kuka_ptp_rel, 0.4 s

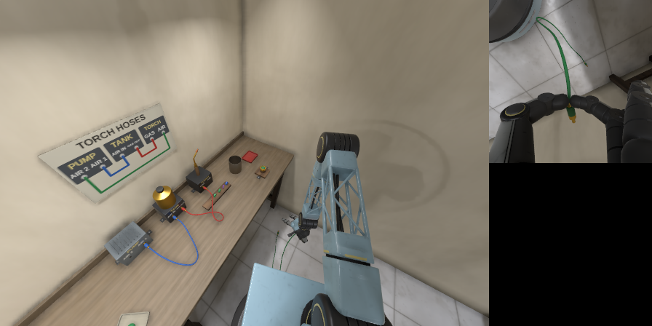R joints -3 69 -3 121 -6 -21 -33, 545 3 561, 17 0 -99, 74 66 12, 0, tips 0 -15 158, 30 112 168, 0 9 161, -30 110 169. Torso joints 519. Base. Head 15 45. Camera 19 225 1673, 68 19 -71, 27 -96 0

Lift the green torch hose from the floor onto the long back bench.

PTP_REL {A1 0.00, A2 0.02, A3 0.05, A4 -0.12, A5 0.12, A6 0.10, A7 -0.10}
GRIP(0.0)
SET_torso({t1 39.8})
